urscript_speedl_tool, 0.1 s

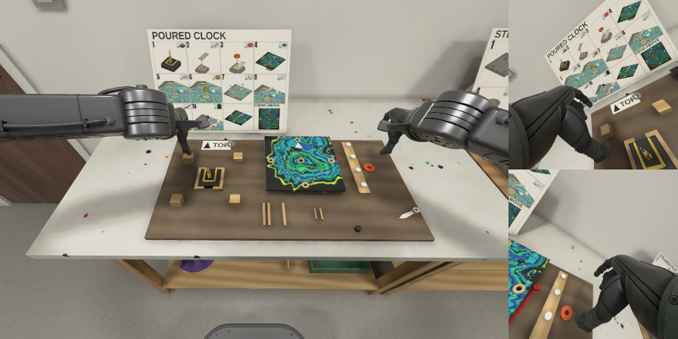R 313 363 401, -1 98 19, 26 -19 95, 45, tips 12 0 102, 13 79 102, 5 36 62, -8 34 56, -18 33 50. L -161 364 401, 7 99 16, 21 14 -97, 45, tips 12 0 102, 13 -79 102, 5 -37 62, -8 -34 55, -18 -33 51. Base. Head 0 50. Camera 494, 0 77 64, 100 0 0

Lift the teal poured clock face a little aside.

speedl(in_tool([0.091, -0.011, 0.092, 0.34, 0.38, -0.34]), a=5) # right
rq_move(111) # right
set_thumb([0.000, 0.000, 0.000]) # right
set_index([0.000, 0.000, 0.000]) # right
set_middle([0.000, 0.000, 0.000]) # right
set_ring([0.000, 0.000, 0.000]) # right
set_little([0.000, 0.000, 0.000]) # right
speedl(in_tool([0.221, 0.029, 0.107, -0.22, 0.21, 0.22]), a=5) # left
rq_move(111) # left
set_thumb([0.000, 0.000, 0.000]) # left
set_index([0.000, 0.000, 0.000]) # left
set_middle([0.000, 0.000, 0.000]) # left
set_ring([0.000, 0.000, 0.000]) # left
set_little([0.000, 0.000, 0.000]) # left
set_base([0.000, 0.000, 0.00])
set_head([0.00, 0.00])
